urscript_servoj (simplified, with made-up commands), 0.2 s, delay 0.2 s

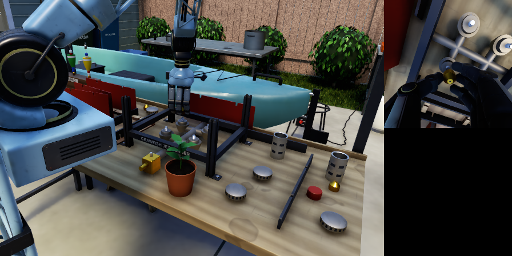R joints 14 47 41 110 -46 41 -162, 653 182 127, -1 0 -100, -80 -59 1, 26, tips 0 -22 175, 30 16 176, 0 27 178, -30 16 176. Torso joints 670. Base. Camera -96 -614 544, 65 63 -42, 71 -71 3
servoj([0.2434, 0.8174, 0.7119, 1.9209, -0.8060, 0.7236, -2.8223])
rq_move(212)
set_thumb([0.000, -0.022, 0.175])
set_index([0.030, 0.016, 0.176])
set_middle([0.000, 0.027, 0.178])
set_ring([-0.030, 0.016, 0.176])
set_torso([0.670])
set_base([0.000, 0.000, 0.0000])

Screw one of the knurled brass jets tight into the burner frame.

servoj([0.2454, 0.8304, 0.7043, 1.9152, -0.8298, 0.7162, -2.8492])
rq_move(237)
set_thumb([0.000, -0.014, 0.173])
set_index([0.030, 0.017, 0.176])
set_middle([0.000, 0.012, 0.174])
set_base([0.000, 0.000, -0.0004])
